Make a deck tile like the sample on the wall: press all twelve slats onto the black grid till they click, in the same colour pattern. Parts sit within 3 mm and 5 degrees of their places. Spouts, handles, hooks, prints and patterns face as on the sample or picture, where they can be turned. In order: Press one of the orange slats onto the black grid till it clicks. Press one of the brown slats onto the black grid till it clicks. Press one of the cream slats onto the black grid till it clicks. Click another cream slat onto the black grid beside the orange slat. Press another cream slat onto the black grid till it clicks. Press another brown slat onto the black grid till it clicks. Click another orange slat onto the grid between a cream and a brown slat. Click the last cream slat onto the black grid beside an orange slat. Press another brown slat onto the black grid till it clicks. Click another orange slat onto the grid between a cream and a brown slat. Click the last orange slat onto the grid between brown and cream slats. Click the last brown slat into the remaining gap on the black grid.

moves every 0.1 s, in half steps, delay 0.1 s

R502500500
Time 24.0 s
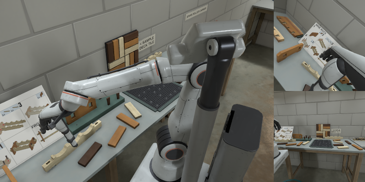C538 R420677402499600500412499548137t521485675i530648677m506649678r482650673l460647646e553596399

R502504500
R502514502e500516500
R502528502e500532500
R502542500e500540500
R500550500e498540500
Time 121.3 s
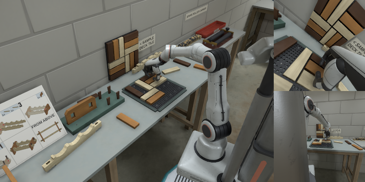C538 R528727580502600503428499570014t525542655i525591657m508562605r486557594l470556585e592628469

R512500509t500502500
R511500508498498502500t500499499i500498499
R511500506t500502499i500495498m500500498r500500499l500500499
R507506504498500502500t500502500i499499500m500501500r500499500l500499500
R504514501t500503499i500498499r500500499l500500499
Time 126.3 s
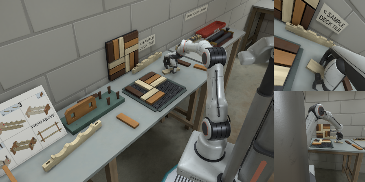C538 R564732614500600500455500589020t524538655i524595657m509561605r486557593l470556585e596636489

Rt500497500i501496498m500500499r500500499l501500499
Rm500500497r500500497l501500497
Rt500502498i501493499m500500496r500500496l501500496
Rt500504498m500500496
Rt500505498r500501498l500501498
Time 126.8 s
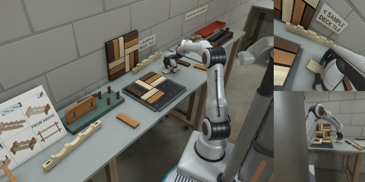C538 R564732614500600500455500589021t523535655i525593656m509562602r486557591l470556582e596636489

Rm500500498
Rt501505498l500500499
Rr499500499
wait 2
R498478491500500498500
R496456481500502498500
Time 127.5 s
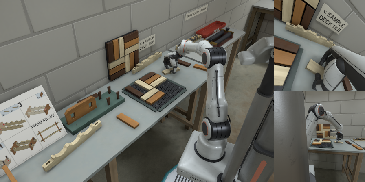C538 R564732614500600500455500589021t524535655i524592657m509562599r486558588l470556580e596636489

R491448465500514500500
R488458449500528502500
R486468440500534500500
R483476435500538500500
R483484435498538500500
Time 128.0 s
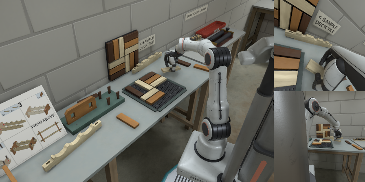C538 R561722603499600500472499596021t524535655i524592657m509562599r486558588l470556580e596630476

R482490431498536500500
R481492433498536500500
R482494431498536500500
R484496431498536498500
R484498431498538498500
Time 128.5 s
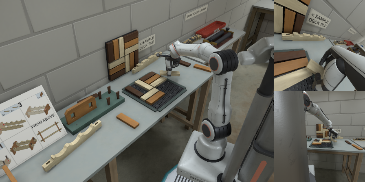C538 R556719585497600501507499600021t524535655i524592657m509562599r486558588l470556580e597625459

R483500433498538500500
R483500433498536500500
R483502433498536500500
R481504433498536500500
R481506433498536500500
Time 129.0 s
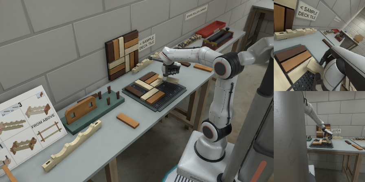C538 R551720565496600503545499589021t524535655i524592657m509562599r486558588l470556580e599624450

R483508435498536500500
R486512442496532499500
R489514455496526499500
R493510474
R498504491496504499500
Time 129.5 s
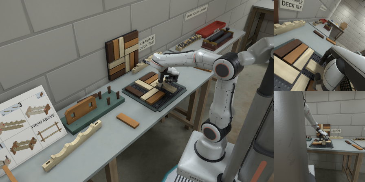C538 R547722550497600504569499573021t524535655i524592657m509562599r486558588l470556580e597624450

hold
hold
hold
hold
hold
hold
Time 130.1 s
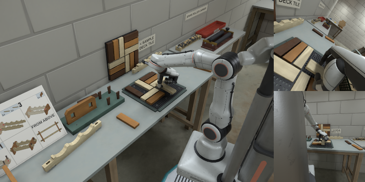C538 R547723550497600503569500572021t524535655i524592657m509562599r486558588l470556580e597624450

Rt501505499i501495497
R502500500
hold
hold
hold
R498508500
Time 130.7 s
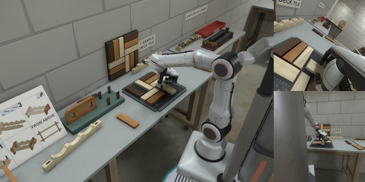C538 R547723550497600503569500572021t524535655i524592656m509562599r486558588l470556580e597624450

R496518501500502498500
R496522501499502496500
R498520500499500496500
R500518500
R500516500
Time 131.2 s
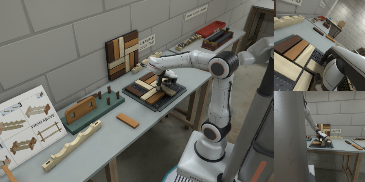C538 R547728550500600502569499572021t524535655i524592656m509562599r486558588l470556580e594625453

hold
R502502498
hold
hold
Rt500504499i500496499
R502500498t500501500i500499500
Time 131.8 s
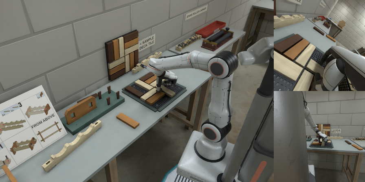C538 R546729550499600502569499572021t524535655i524592656m509562599r486558588l470556580e593625454

Rt500499500i500501500
Rt500498500i500501500
R500500500t500497500i500503500
R500498500t499496500
R500492500i500503500
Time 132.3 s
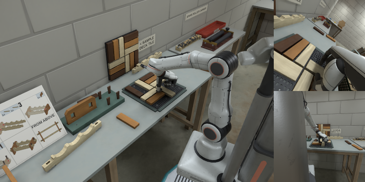C538 R547729550500600502570499572023t525534654i524594657m509562599r486558588l470556580e593625454

R500486498t499505500i500497500m500500506r500499506l501499505
R503490496t500511500i500495500
R506496493t500512500
R507500493498500500500t501504500i501496500l500500501
R508500493
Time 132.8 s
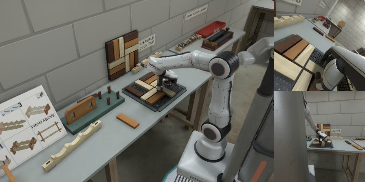C538 R547727550500600502569499572015t524541655i524592657m509561605r486557594l470555585e595625453

R507500493498498500500t500499500i500498500
R508500491t500502500
R508500491t500503500
R506500493498500500500t500501499i500498499l500500499
R503508496t500503499i501495498m500500497r500501497l501501497
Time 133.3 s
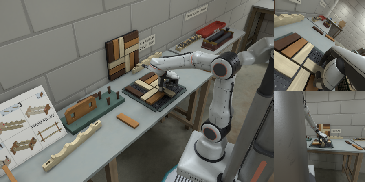C538 R549728547500600501569499573011t524543655i525589657m509561605r486557594l470555585e596624451

R502516498t500501500i500499500m500500501r500501500l501500500
R502520498i500501501r500500501
R500522498i499503502
R500528498t500500501i499504502
R500532498i499504503
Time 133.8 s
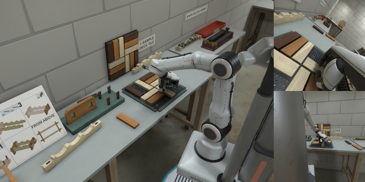C538 R549730547499600501569500573008t524545653i525586654m509561606r486557594l470555585e596624451

R500532500t500499503i499504504
Rt500500502i499502503m500501499r500500499
Rt501504501i500498502m500500496r500501496l500501497
Rt501507499i501495500m500499495r500500496l501500496
R502528500t501508499i501494500m500500495r500500496l501501496
R504508503m500500495r500500496l501501496
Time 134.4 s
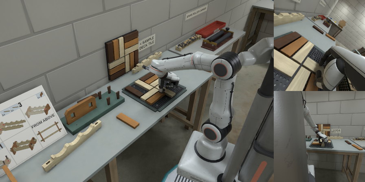C538 R549730547499600502569500573005t524547651i526585653m509561601r486557590l470556582e596624451

R505482507t501504501i500497501m500500495r500500496
R512458529t500500502i499500502m500500496r500501496l500501497
R523444556500498500500t499491503i498508503m499500508r500500507l500499506
R535462579t499486503i498514503
R542482594500498500500t499482503i498517502
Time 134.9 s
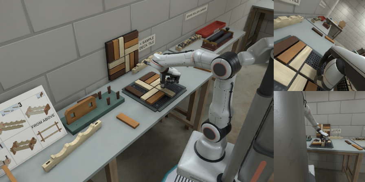C538 R553722556500600500568500573005t525548653i525586655m509561601r486557590l470556581e595625454

R544494601t498485504i498514504
R544498601502498500500
R544500601
R545500599504498499500
R544500601
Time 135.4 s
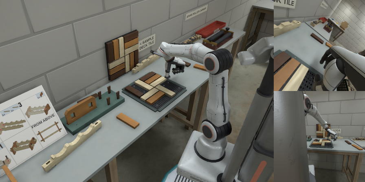C538 R564720581499600498567502574031t522530658i523603660m508561605r486557594l470556585e591627466

R544500601
R544500601504498501500
R542498601
R544498601504498499500
R543500599
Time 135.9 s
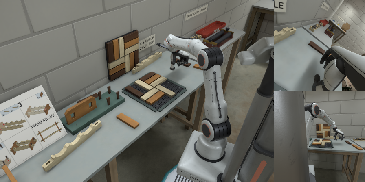C538 R577720612499600499566501575031t522530658i523603660m508561605r486557594l470556585e589637489

R544500601
R543500597504498501500
R539504590
R534508581
R526512561
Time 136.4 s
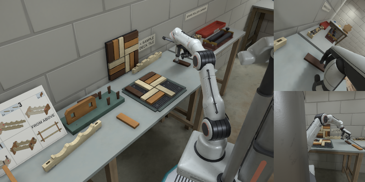C538 R589722638500600498565501576031t522530658i523603660m508561605r486557594l470556585e591654511

R518514542504498499500
R508508520
hold
hold
R498498498
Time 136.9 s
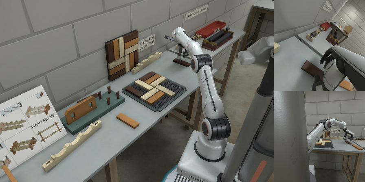C538 R593724646500600499564500577031t522530658i523603660m508561605r486557594l470556585e591660515

hold
hold
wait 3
R500496498
R500494498
hold
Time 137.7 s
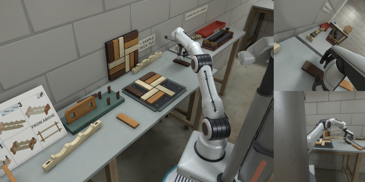C538 R593724646500600500564500577031t522530658i523603660m508561605r486557594l470556585e591659515

hold
hold
R496512501
R491524504
R491528504
R496524501500502500500
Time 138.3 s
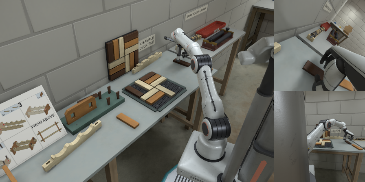C538 R592727647500600500564500577031t522530658i523603660m508561605r486557594l470556585e591661516

R500520498
R500514498t501503497i500498497
R500506498t502509497i501492497
Rt502512497i502489497
Rt501509499i501490499
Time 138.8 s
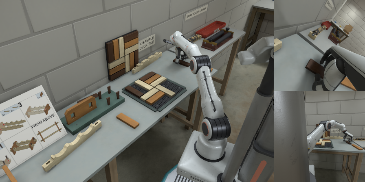C538 R591732648500600500565500576026t523533656i523600657m508561605r486557594l470556585e590662517

Rt499494501i500499499
Rt499497501i501496498m500500498r500500498l500500499
Rt499498500i501497498m500500497r500500496l500500497
Rt501504498i501493499m501500496r500500496l500500496
Rt501505497m501500496r500501496l501501497
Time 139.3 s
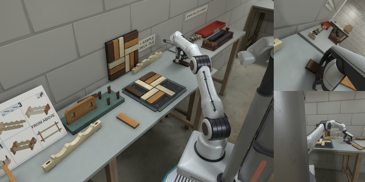C538 R591732648500600500565500576022t523534656i525593656m508561603r486557591l470556583e590662517

Rm500501497
hold
Rl500500499
hold
hold
R498478489
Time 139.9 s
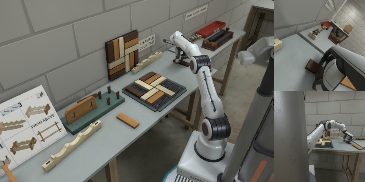C538 R591732648500600500564500576021t524535655i525592657m509562599r486558588l470557580e590662517

R494456480
R487444456
R480450430500502502500
R473460413502502502500
R469472402
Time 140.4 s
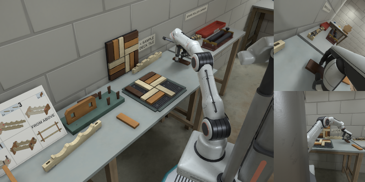C538 R587721636499600501565500576021t524535655i524592657m509562599r486558588l470557580e590647503

R466484397500502500500
R466490397500504502500
R467496395
R467496395498502502500t500504499i501494497
R465498395
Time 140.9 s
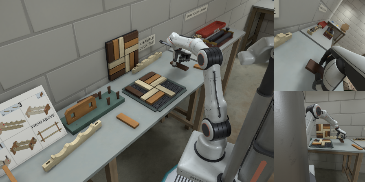C538 R578719608498600503567499575021t524535655i524592657m509562599r486558588l470557580e591632479

R466498397498502502500
R468500399t500505499i501494497m500500499r500500498l500500499
R466502397498502502500
R469506406498504502500t500508499i501492497m500500497r499501498l500501498
R474510419
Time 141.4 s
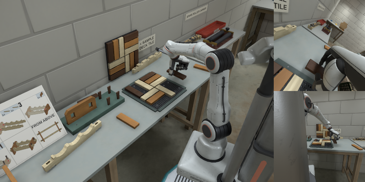C538 R568719581497600505568499573022t524534655i525592656m509562598r486558587l469557579e595625460

R478512436t500509498i501491497m500500497r500501498l501501498
R485512454498500502500
R492506478t501510497i502490496m500500498r500501497l501500498
R497502493
Rt501512496i502489495m500501498r499501498l500500498
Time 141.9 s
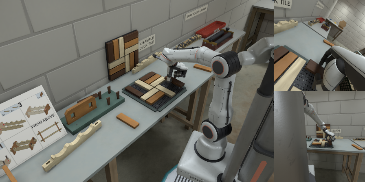C538 R564722568496600504569500573021t524534656i525591657m509562594r486559584l470558576e597625454

hold
Rt500513496i502488494m500501497r500501498l500501498
hold
Rt501514495i503486493m500500498r500501498
hold
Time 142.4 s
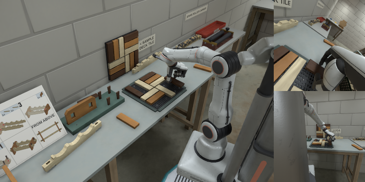C538 R564722568496600504569500573022t523534656i525591657m509564591r486560581l469559574e597625454

Rm500500498r499501498l500501499
hold
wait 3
R502500500
hold
hold
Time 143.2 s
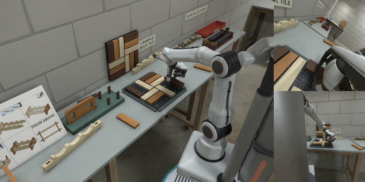C538 R564722568496600504569500573022t524534656i525591656m509563589r485561580l468560572e597625454

hold
R500506500500502498500
R500514500
R498518500500502498500
R500518500502502498500
R500518500502502498500
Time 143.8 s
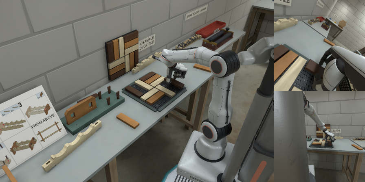C538 R564725568497600504570499572022t524534656i525591656m509563589r485561580l468560572e595625456

R500516498500502498500
R500514498
R500512498
hold
hold
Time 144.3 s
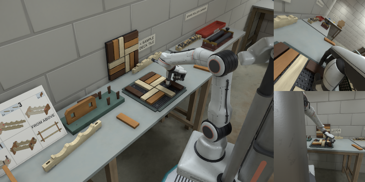C538 R564730568498600504571498571022t524534656i525591656m509563589r485561580l468560572e594625458

hold
hold
Rt500507498i500493497
Rt500501500i500499500
R502496500t500499500i500501500
Rt500498500i501502500
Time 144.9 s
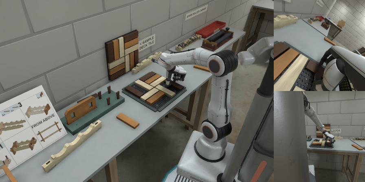C538 R564730568498600504571498571022t524534656i525591657m509563589r485561580l468560572e594625458

Rt500497500i500503500
Rt499496500i499506500m500499503r500499502l500499502
R500492498t500500499m500499508r500500505l500500504
R500486498t501508499i500496500m500499516r501496514l502496512
R503488496t501509499i500495500
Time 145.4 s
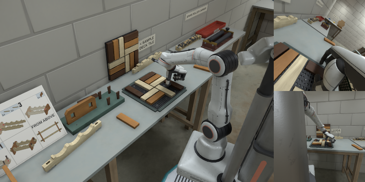C538 R564728568498600505571498571025t524533655i524596657m509562598r486559586l469558578e595625457

R506496493498498500500t501508499i500495500m500500508
R506500491496498499500i500496500
R506500493496498499500
R506500493t500501500
R506500491498498498500t500502500
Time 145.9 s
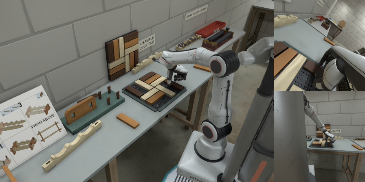C538 R565728567499600502569499572013t525541654i525590657m509562605r486557594l470556585e596625456

R506498491496498497500t500503500
R506500493t500500499i500497499r500500499
R503508496t500503499i501494498m500500497r500501497l500500497
R500516498t500501500i500499499m500501500r499500500l501500500
R500520498t500501501i500502501m500500501r500500501l500500501
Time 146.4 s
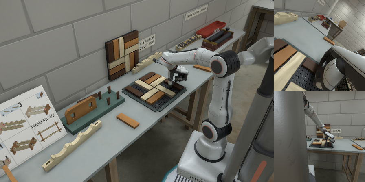C538 R566729565500600501569500573008t525544654i526585655m509562603r486557592l470556583e596625456

R500522498i499504502r500500502
R500528498i499504503
R500534498t500499502i499504503
Rt500499503i499505504
Rt500499503
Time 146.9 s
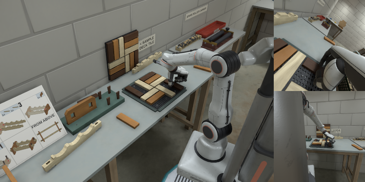C538 R566730565499600502569499573008t524545652i525587653m509562605r486557594l470556585e596625456

Rt500502501i499501502m500500498r500500498l501500498
Rt501504500i500498501m500499495r500500496l501500496
R502530500t501506500i501496500r500500496
R504510501t501507500i501495500m500500495r500500496l501501496
R505488503t501507500m500500495r500500496l501501496
R519464518498498498500r500500496
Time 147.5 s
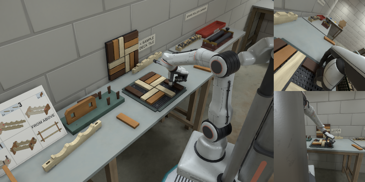C538 R567729565500600501569500573000t525551652i526582653m509561598r486557588l470556579e596625455

R536446534498496500500t500500501i500500501m500500497l500500498
R557458551498494500500t499494503i499505503m500500501r499500500l501500500
R569480563500494500500t498485505i497514505m500500503r500500503l500500502
R574494568502494500500t497480505i496519505m500501509l500499502
R576496567502494500500t498484503i497515503r500500503l500499502
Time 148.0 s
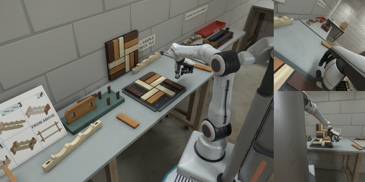C538 R582721580499600499565501576018t523539656i524595658m509561600r486557588l470556579e597625459

R576498567502494498500r500500503l500499502
R576498569502494498500r500500503l500500502
R574500568502494498500r500500503l500500503
R575500571504496499500r499500503
R578500569504496501500l500500503
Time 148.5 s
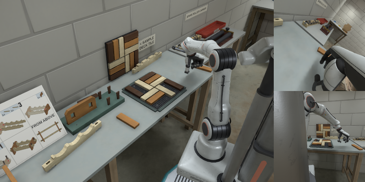C538 R601721597500600499561501580031t522530657i523603659m509562605r486557592l470555583e598627469

R578500569502494500500
R574500568502494498500
R574500568504494499500l501500500
R567504561504494499500
R558508553
